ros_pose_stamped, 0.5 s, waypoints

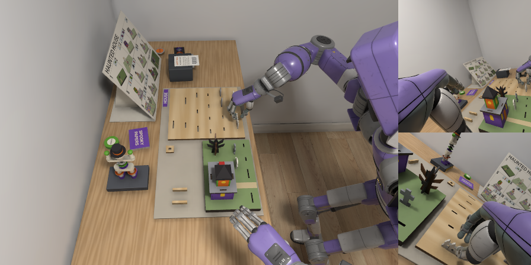R 502 -261 66, 6 0 -100, 100 6 6, 14, tips 15 32 124, 24 61 126, 7 61 125, -10 40 66. L 498 248 230, 12 -56 -82, -70 53 -47, 96, tips 15 12 123, 21 -106 124, 4 -106 125, -13 -107 122. Base. Camera 629 485 887, 2 -62 -78, -100 -4 0
right_pose: {position: {x: 0.5019, y: -0.2609, z: 0.0665}, orientation: {x: 0.686, y: 0.727, z: 0.023, w: 0.022}}
right_gripper: {position: 0.0140}
right_thumb: {thumb_x: 0.0147, thumb_y: 0.0320, thumb_z: 0.1244}
right_index: {index_x: 0.0242, index_y: 0.0608, index_z: 0.1256}
right_middle: {middle_x: 0.0068, middle_y: 0.0611, middle_z: 0.1254}
right_ring: {ring_x: -0.0098, ring_y: 0.0405, ring_z: 0.0659}
left_pose: {position: {x: 0.4979, y: 0.2482, z: 0.2302}, orientation: {x: 0.382, y: -0.873, z: 0.297, w: 0.061}}
left_gripper: {position: 0.0960}
left_thumb: {thumb_x: 0.0151, thumb_y: 0.0120, thumb_z: 0.1231}
left_index: {index_x: 0.0211, index_y: -0.1057, index_z: 0.1242}
left_middle: {middle_x: 0.0040, middle_y: -0.1062, middle_z: 0.1253}
left_ring: {ring_x: -0.0125, ring_y: -0.1069, ring_z: 0.1216}
base: {forward: 0.0000, left: 0.0000, turn_left: 0.000}

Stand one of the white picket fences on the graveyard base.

right_pose: {position: {x: 0.5026, y: -0.2606, z: 0.0428}, orientation: {x: 0.687, y: 0.726, z: 0.028, w: 0.016}}
right_gripper: {position: 0.0014}
right_thumb: {thumb_x: 0.0148, thumb_y: 0.0384, thumb_z: 0.1244}
right_index: {index_x: 0.0233, index_y: 0.0529, index_z: 0.1258}
right_middle: {middle_x: 0.0063, middle_y: 0.0540, middle_z: 0.1255}
right_ring: {ring_x: -0.0098, ring_y: 0.0406, ring_z: 0.0653}
left_pose: {position: {x: 0.4976, y: 0.2482, z: 0.2306}, orientation: {x: 0.382, y: -0.873, z: 0.297, w: 0.061}}
base: {forward: 0.0003, left: -0.0001, turn_left: 0.000}
